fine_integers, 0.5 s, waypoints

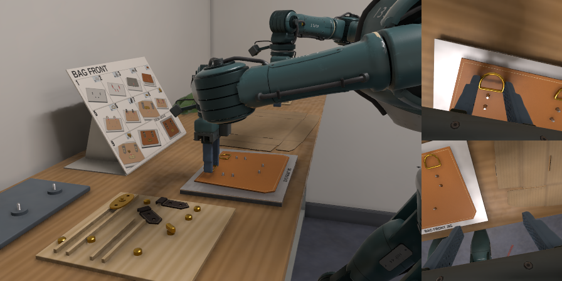R 338 -270 167, 0 0 -100, 0 -100 0, 92. L 463 -21 45, 0 0 -100, -1 -100 0, 37. Base. Camera 188 841 371, 29 -91 -28, -95 -30 -1
33826,-26999,16726,-31388,-2,-36,9153,46294,-2050,4502,-31394,143,11,3697,0,0,0

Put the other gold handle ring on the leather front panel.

33874,-26940,16694,-31388,0,-32,9153,46337,-1961,3601,-31386,684,13,2591,-3,24,0
